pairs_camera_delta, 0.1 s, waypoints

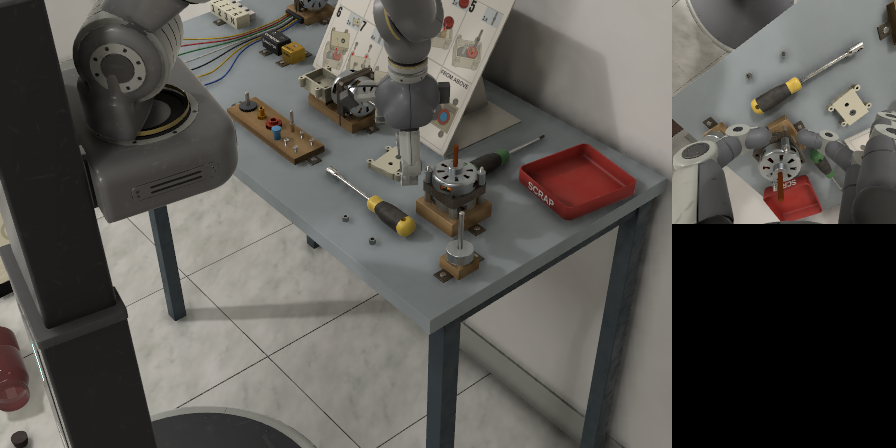R 112 -96 1617, 3 74 67, -5 -67 75, 32, tips 0 -29 157, 30 120 161, 0 26 161, -30 123 159. Camera 1046, -4 -78 -62

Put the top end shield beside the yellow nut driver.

position x=+58 y=-33 z=-26 rotation rx=-1.6 ry=+19.0 rz=+15.5 grip=+1 thumb thumb_x=+0 thumb_y=+0 thumb_z=+0 index index_x=+0 index_y=+3 index_z=-3 middle middle_x=+0 middle_y=+0 middle_z=+0 ring ring_x=+0 ring_y=+2 ring_z=-1
